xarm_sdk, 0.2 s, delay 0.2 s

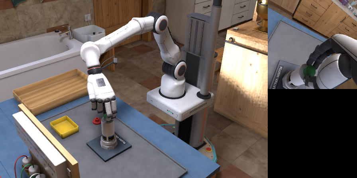R 660 143 195, 1 -1 -100, 27 96 0, 27, tips 22 42 176, 33 91 178, 9 91 178, -15 61 79, -31 59 72. Base. Camera 1261 1040 972, -56 -66 -51, -76 65 0
arm.set_servo_cartesian([660.2, 142.7, 194.8, -179.9, 0.8, 164.3])
arm.set_gripper_position(171)
arm.move_thumb(21.9, 42.1, 176.0)
arm.move_index(33.3, 90.9, 177.6)
arm.move_middle(8.9, 90.9, 177.7)
arm.move_ring(-14.7, 60.6, 79.1)
arm.move_little(-31.1, 59.5, 71.8)
base.move(0.0, 0.0, 0.0)

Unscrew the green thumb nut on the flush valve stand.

arm.set_servo_cartesian([661.6, 142.0, 196.3, -180.0, -0.2, 200.7])
arm.set_gripper_position(78)
arm.move_thumb(19.9, 58.1, 172.0)
arm.move_index(32.4, 85.5, 175.4)
arm.move_middle(8.6, 83.4, 175.1)
arm.move_ring(-14.7, 61.6, 79.1)
arm.move_little(-30.4, 59.4, 71.8)
base.move(0.1, 0.0, 0.0)
